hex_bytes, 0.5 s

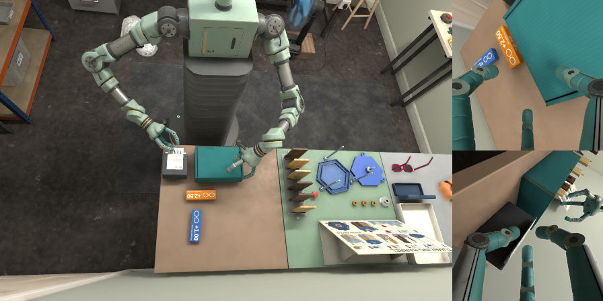R -87 1220 512, 78 31 -54, 25 -95 -18, 27, tips 0 -21 146, 19 11 147, -19 10 147. L 216 1153 384, -50 82 -29, -4 31 95, 91, tips 0 53 146, 47 -27 147, -46 -27 146. Base. Camera 1304, 13 92 38, 99 -14 0

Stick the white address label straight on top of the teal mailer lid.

7FB80E816800800800CFF8008008008008008008008008008008008008008008009BF80075680073786F8008BA871801800800800
